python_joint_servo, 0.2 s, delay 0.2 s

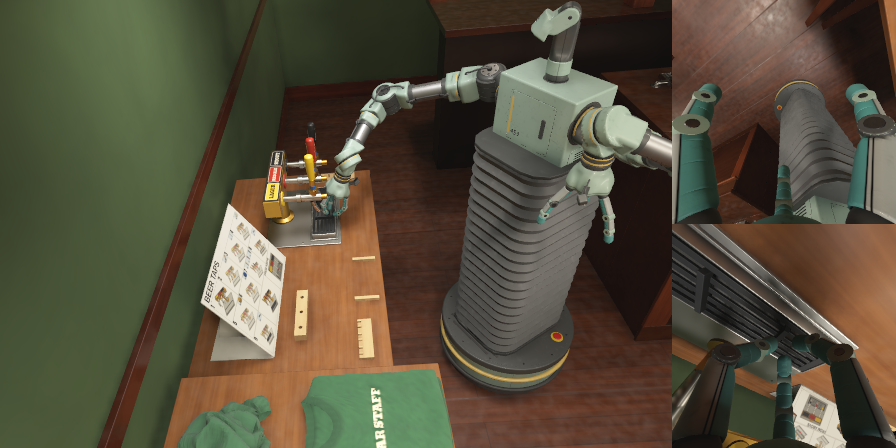R joints 70 53 -95 80 -138 68 132, 580 -434 73, 30 -17 -94, 39 92 -5, 19, tips 0 -17 146, 17 10 147, -14 9 147. L joints 128 71 -95 121 -117 140 -33, 334 358 450, 0 0 -100, 84 -54 0, 142, tips 0 82 147, 71 -41 147, -71 -41 147. Torso joints 432. Base. Camera 1204 837 1204, -34 -68 -65, -86 51 -8
right.servo_j([1.214, 0.923, -1.654, 1.388, -2.413, 1.188, 2.308])
right.gripper.move(0.019)
right.move_thumb(0.000, -0.017, 0.146)
right.move_index(0.017, 0.010, 0.147)
right.move_middle(-0.014, 0.009, 0.147)
left.servo_j([2.229, 1.243, -1.664, 2.120, -2.041, 2.446, -0.568])
left.gripper.move(0.142)
left.move_thumb(0.000, 0.082, 0.147)
left.move_index(0.071, -0.041, 0.147)
left.move_middle(-0.071, -0.041, 0.147)
torso.move(0.432)
base.move(0.000, 0.000, 0.000)

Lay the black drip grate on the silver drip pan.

right.servo_j([1.323, 1.018, -1.750, 1.675, -2.481, 1.306, 2.095])
right.gripper.move(0.029)
right.move_thumb(0.000, -0.025, 0.146)
right.move_index(0.022, 0.013, 0.147)
right.move_middle(-0.022, 0.013, 0.147)
